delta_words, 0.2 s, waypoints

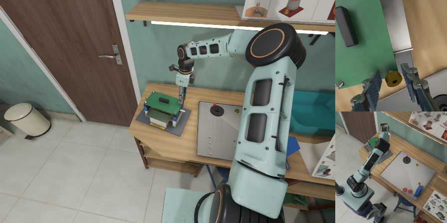R 85 578 585, 0 100 0, 39 0 92, 40. Base. Camera 737, 0 77 64, 100 0 0

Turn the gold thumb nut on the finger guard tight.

R right 1 up 1 close 23 B500500500
